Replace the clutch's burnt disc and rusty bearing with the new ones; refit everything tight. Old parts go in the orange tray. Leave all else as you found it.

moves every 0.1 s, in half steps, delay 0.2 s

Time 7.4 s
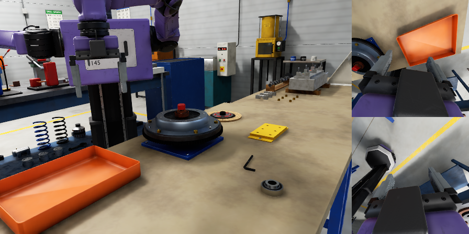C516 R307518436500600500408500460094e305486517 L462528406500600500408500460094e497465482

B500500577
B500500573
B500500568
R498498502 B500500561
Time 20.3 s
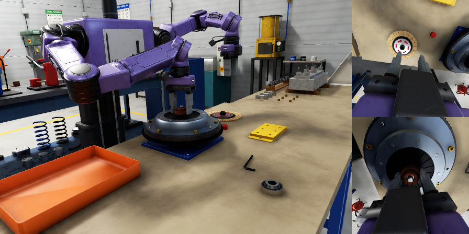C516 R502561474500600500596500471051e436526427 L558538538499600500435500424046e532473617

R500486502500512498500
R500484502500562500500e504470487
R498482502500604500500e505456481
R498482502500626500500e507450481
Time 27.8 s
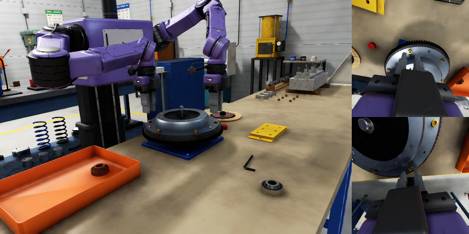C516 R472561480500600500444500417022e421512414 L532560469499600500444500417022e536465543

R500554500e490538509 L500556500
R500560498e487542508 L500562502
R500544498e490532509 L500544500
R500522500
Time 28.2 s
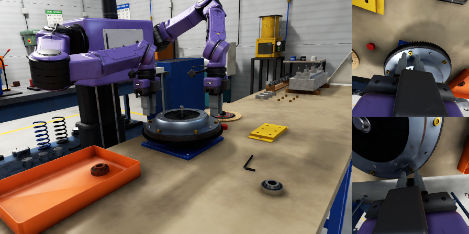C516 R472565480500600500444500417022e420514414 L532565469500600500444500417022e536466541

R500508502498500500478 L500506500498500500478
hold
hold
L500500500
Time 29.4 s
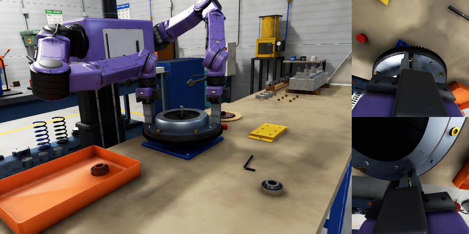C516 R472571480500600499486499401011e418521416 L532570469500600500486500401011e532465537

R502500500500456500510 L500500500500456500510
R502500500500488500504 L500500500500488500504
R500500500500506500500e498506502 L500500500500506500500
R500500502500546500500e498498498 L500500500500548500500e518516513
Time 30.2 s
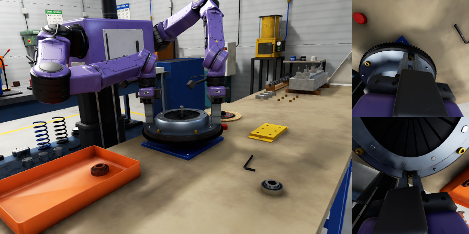C516 R472570480500600499493499400015e418522416 L532570469500600500493500400015e531464536

hold
hold
R512500504 L484500497
R523500506 L472500497
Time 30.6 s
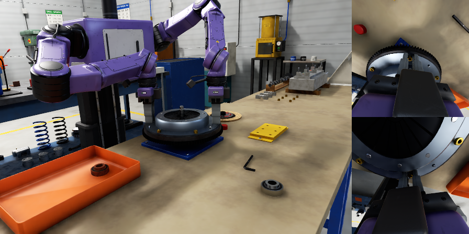C516 R472570480500600500483500401015e419521416 L532570469500600500483500401015e533466537

R521500495 L477500506
R504500487 L493500515
R469500491 L529500511e515508517
R441500502 L557500499e522522516
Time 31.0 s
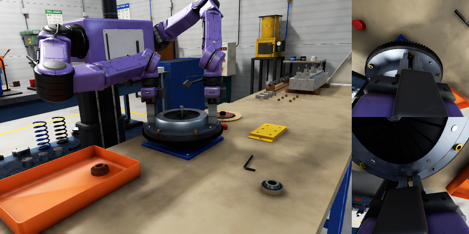C516 R475570479499600500483499401016e420520416 L529570470500600500483500401016e532464537

R447500513 L555500487
R477500518 L525500482
R524500512e531504511 L476500488
R557500499e538506515 L443500503
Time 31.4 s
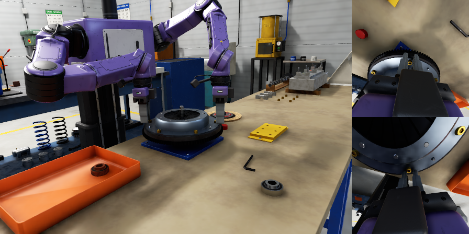C516 R467570481500600500483500401015e416520415 L537570468500600500483499401015e534468538

R557500485500500498500 L443500515
R525500482 L475500518
R475500490 L524500512
R441500502e456500486 L557500499
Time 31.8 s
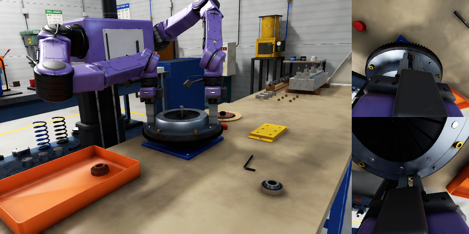C516 R475571480499600499483499401016e421521417 L529570470500600500483500401015e532465536

R445500513e475502494 L555500487
R477500518e504504503 L525502482
R526500513e533502512 L476502488
R559500500e542502515 L443500503
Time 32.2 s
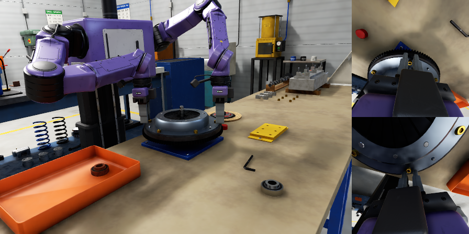C516 R467570481501600500483500401015e415521415 L536570469500600499483499401015e534467538

R558498483 L441500514
R523500482 L474500520
R477500490 L522500512e515506519
R447500501 L553500501
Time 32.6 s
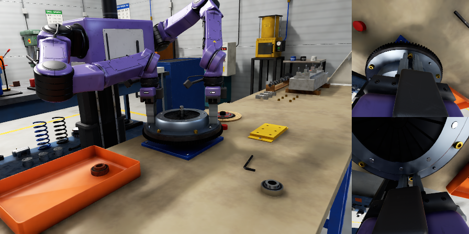C516 R475570479499600499483499401015e420521416 L529570470500600500483500401016e532464536

R449500514 L551500488
R479500519e504504503 L523502482
R524500512e531506511 L478502488
R555500499e538506515 L447500501
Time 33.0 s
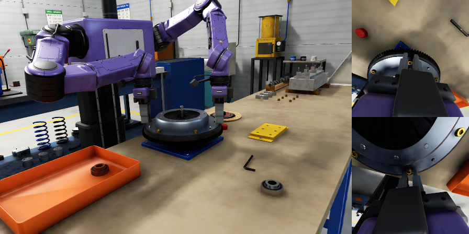C516 R468570481501600500483500401015e415520415 L536570469500600499483499401015e534467538

R551500488 L447498511
R519500483 L479498519
R473500489 L520498513
R445498501e460500487 L553498501
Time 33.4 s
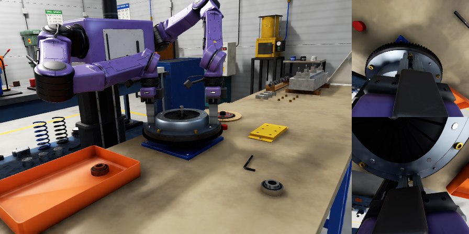C516 R475571479499600499483499401015e420521416 L529571470500600500483500401015e532464537

R453500512e477502494 L551500488
R485500518e506502503 L526502480
R528500513e533502512 L480502488
R555500501e540502513 L449500502
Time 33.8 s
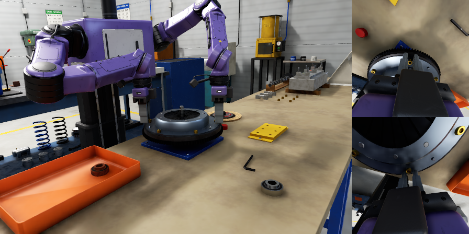C516 R468570481500600500483500401015e416521415 L536570468500600500483499401015e534467537

R544500489e521502508 L449500512
R515500482e494500499 L475498518
R473500489e467500490 L522498514
R447500501e460500487 L553498501
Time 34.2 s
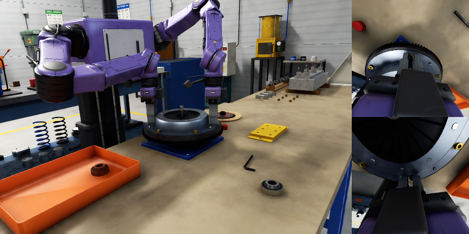C516 R475571479500600499483499401015e420521417 L529571470500600500483500401015e532464536

R453500512e479500494 L549500488
R483500519e508502503 L521502481
R526500513e533500510 L476500488
R555500499e538500513 L447500501
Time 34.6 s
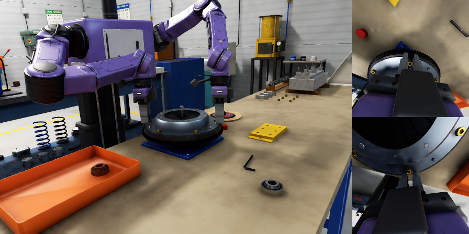C516 R468570481500600500483500401015e416521415 L536570468500600500483500401015e534467537

R547500488e521502508 L449500514
R517500483 L479500519
R473500489 L524500514
R445498501 L553498501e520518513
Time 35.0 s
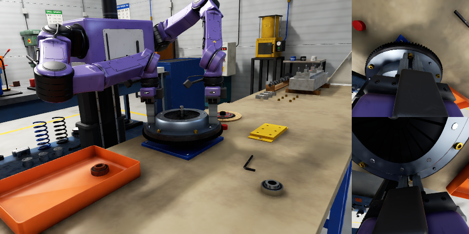C516 R475571479500600499483499401015e420521416 L529570470500600500483500401016e532464537

R453500512 L549500488e516524503
R483500519 L523500482502504500500
R526500513e531506511 L491500490502528498500
R553500499e538506515 L473498506500554498500
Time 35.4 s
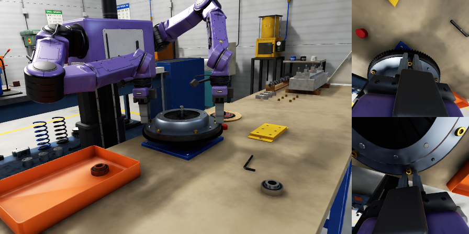C516 R468570481500600500483500401015e416521415 L536570468500600500483499402015e534467537

R549500488 L474496510500572500500
R523498484 L487496508498572502484
R495498491 L497498504500550500500
R481494503500500498507 L498500500500522500500
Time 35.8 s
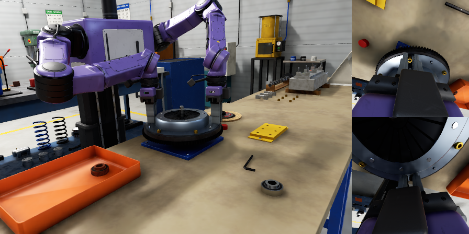C516 R475571480499600500483500401015e420521417 L533570469500600500448500415013e535468539

R481486507 L500498500500492500500
R489472506e503486496 L500496502500466500500e496492499
R497462504e509478495 L500494502500426500500
R500458502e511474496 L500496502500392500500
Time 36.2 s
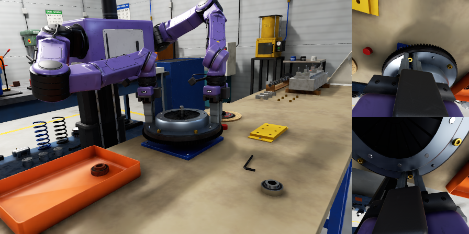C516 R472568480501600500483500401022e419519415 L532570469500600500446500416012e536468539

R500470500 L498496500500368500500
R498484500 L498496500500370500500
L500496500500410500500e472476483
L502498500500456500500
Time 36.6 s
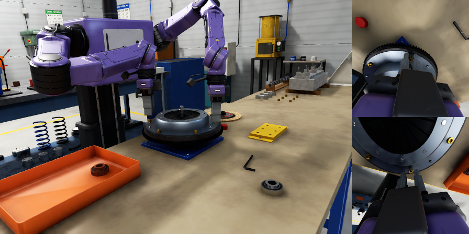C516 R472562480500600500483500401022e420516415 L532569469500600500516500401012e530462535

hold
hold
hold
R501484496500494500500 L498486500
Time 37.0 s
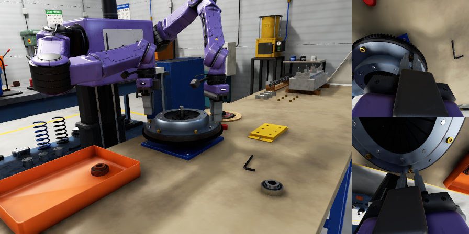C516 R472562480500600500483500401022e420516415 L533569469500600500535500406012e528461535

R504470490500488500500 L500472500
R511470473500478500500 L510458504
R518484454500470500500e477502494 L523452510
R527494425500456502500e463516494 L551464523
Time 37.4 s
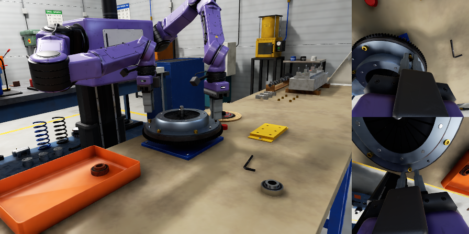C516 R473559479500600500488500401022e420514414 L533566469500600500534500406012e528460535

R534502404500444502500e456522495 L580480534
R538510395500438500500e458528499 L610496545
R537518399500438500500 L629502552
R529516422498452500500 L638502558e546534552
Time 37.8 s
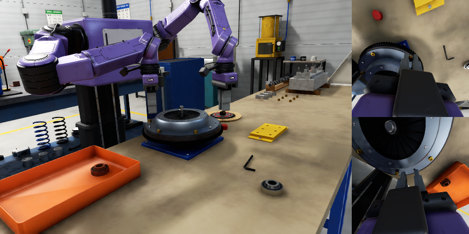C516 R478558463500600500521501402022e413517413 L545560475500600500534500406012e532458543

R519510448498468500500 L638502560e542538550
R508502475 L638502560e537542543
L636504559e531546532
L632512557e529552521
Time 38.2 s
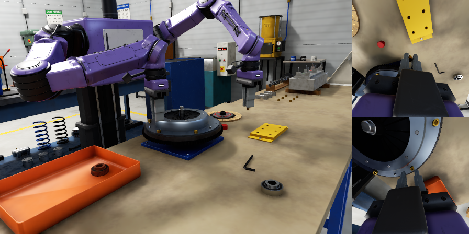C516 R482561452500600500543500410022e409520413 L570560485500600500534500406012e540465552

R500500500 L625528551
L606560542
R500502500500498500500 L583588534
L553590521
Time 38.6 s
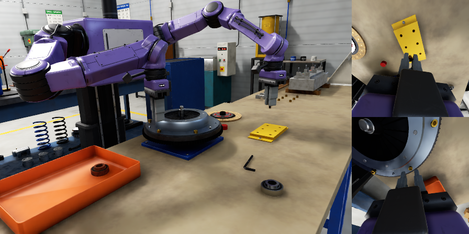C516 R483560451500600500543500410022e409519413 L593565495499600500534500406012e545476554

L529570511
L510538502
L500516498
hold
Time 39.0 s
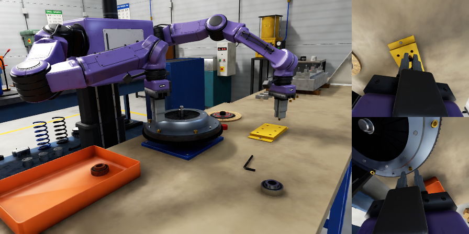C516 R483561451500600500544500410022e409520413 L601579498500600500534500406012e546487551

hold
hold
L500510498
L501520496
L501528494
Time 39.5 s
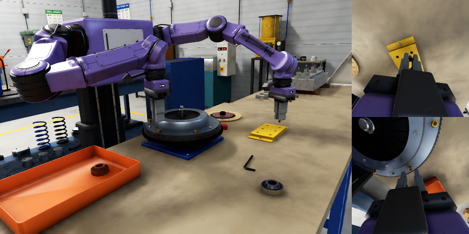C516 R483561451500600500544500410022e409520413 L600579498500600500534500406012e546488550

L503526494
L501524496
L500520498
L500514500
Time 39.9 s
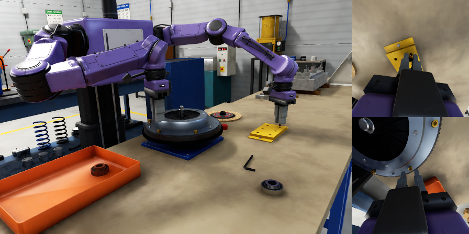C516 R483561451500600500544500410022e409520413 L601583497500600500534500406012e546492549

L500508500
L500504500
hold
hold
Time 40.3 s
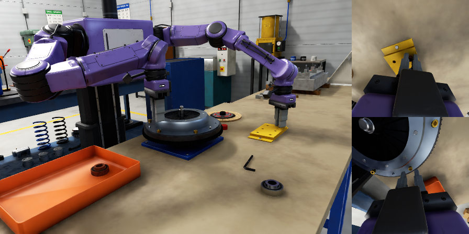C516 R483561451500600500544500410022e409520413 L601586497500600500534500406012e545494548

hold
L500500500500500500510
hold
hold
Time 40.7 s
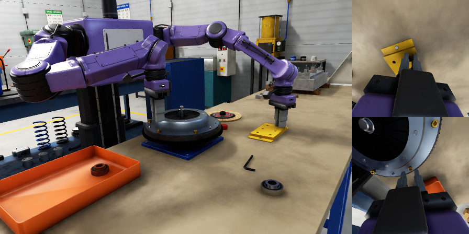C516 R483561451500600500544500410022e409520413 L601586497500600500534500406022e545494548

hold
L500494500
L500484500
L494466501
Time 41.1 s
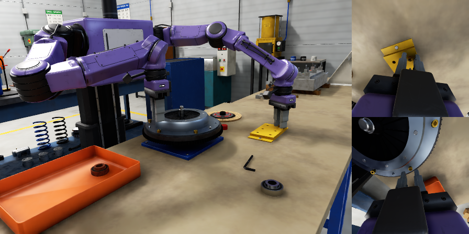C516 R483561451500600500544500410022e409520413 L601586497500600500534500406022e545494548

L484448501500498500500e506452525
L465432500
L443418501500498500500
L419410501500496500500
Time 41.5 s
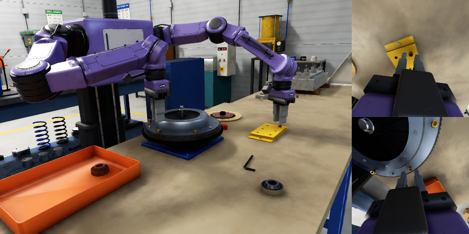C516 R483561451500600500544500410022e409520413 L598578497500600500535500406022e546486551

L400406504
L382418503502496502500e474400546
L369440504502496502500e469414539
L358466503502494502500e465426527
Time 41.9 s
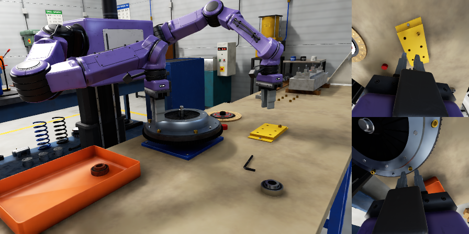C516 R483561451500600500544500410022e409520413 L585564497501600499537499407022e544471557

L349484503502494502500e462432510
L343494502502494502500e458438497
L341500504500494502500e456442486
L343506504500494502500e453448476
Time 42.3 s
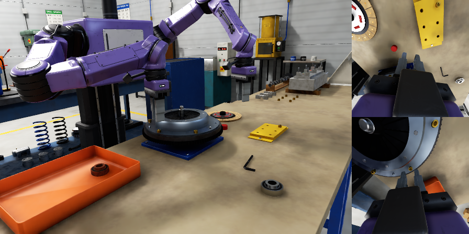C516 R483561451500600500544500410022e409520413 L559558497501600500540499408022e538456563

L349514505502494502500e452456461
L370518503e456468458
L404516502e466480464
L443508501500498500500e479488480
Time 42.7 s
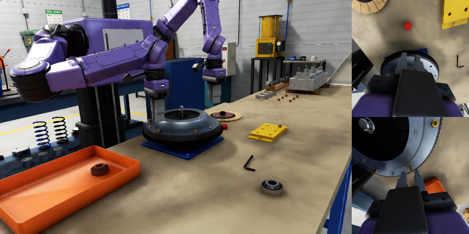C516 R482561451500600500544500410022e409520413 L529559498500600500543500410022e527445557

Le491494492
hold
L500502500500500502500
L500502500
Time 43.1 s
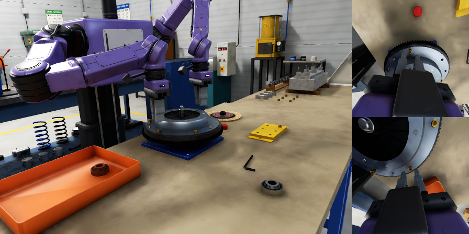C516 R483561451500600500544500410022e409520413 L522560498501600500544500410022e525443554

hold
R500514500 L500514500
R500542500 L500542500
R500558500500502500500e491538515 L500558502
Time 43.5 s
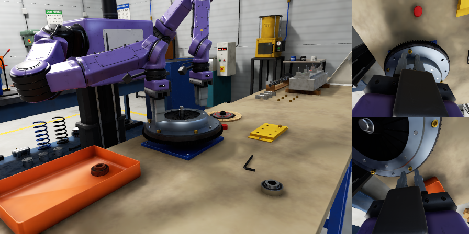C516 R483561451500600500544500410022e409520413 L522561498500600500544500410022e525444554

R500552500 L500552500
R500532500 L500532500
hold
R500504502500500498478 L498504502500500500478
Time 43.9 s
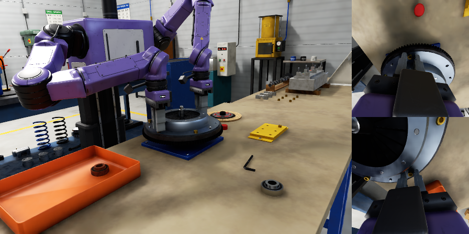C516 R483570451500600500543500410022e408525415 L522570498500600500544500410022e526447548

hold
hold
hold
R500500500500474500500 L500500498500476500500
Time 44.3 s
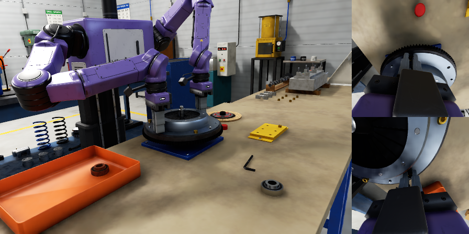C516 R483570451500600500543500410012e407526415 L522571498500600500544500410011e526448547

R500500500500430500500e501512506 L500500498500430500500
R500500500500390500500 L498500500500390500500e438472457
R500500500500372500500 L498500500500372500500e409466438
R500500500500392500500 L500500498500392498500e412474443
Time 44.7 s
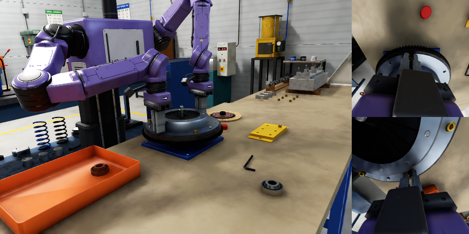C516 R483570451500600500564500424011e407526416 L522571498500600500565500424011e524447546

R500500500500436500500 L500500498500436498500
R500500500500474500510 L500500498500474498510
R500500500500494500504 L500500498500494500504
R500500500500524500500 L500500500500526500500e494498497
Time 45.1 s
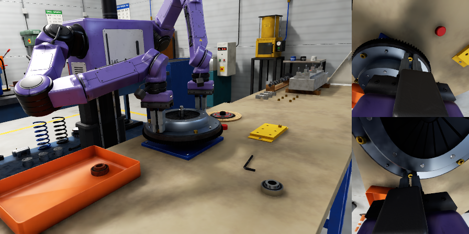C516 R483570451500600500596500472011e407530417 L522571498500600500596500473021e510442537

R500500500500570500500e501488494 L500500500500570500500
R500500500500584500500 L500498502500584500500
R500500500500560500500 L500500500500560500500
hold
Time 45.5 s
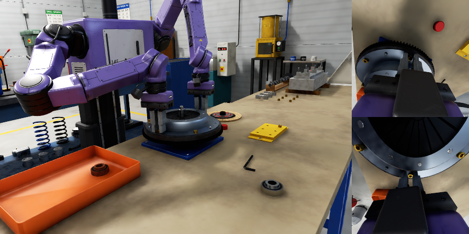C516 R482570451500600500583500444015e407528417 L522570498500600500583500444015e512442538

L500500500
hold
hold
hold
